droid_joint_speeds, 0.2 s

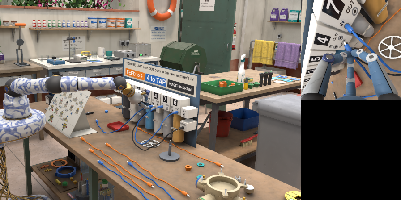R joints 77 78 81 56 135 -45 -39, 652 -455 212, 78 5 -62, -62 -4 -78, 2, tips 0 -9 145, 11 3 147, -5 2 148. Torso joints 517. Base. Camera -482 -1882 741, 61 75 -26, 78 -62 4

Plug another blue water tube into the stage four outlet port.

[-0.02, 0.01, 0.00, -0.02, 0.00, 0.00, -0.01, 1.00, 0.000, 0.000, 0.000, 0.000, 0.000, 0.000, 0.000, 0.000, 0.000, 0.000, 0.000, 0.000, 0.00]
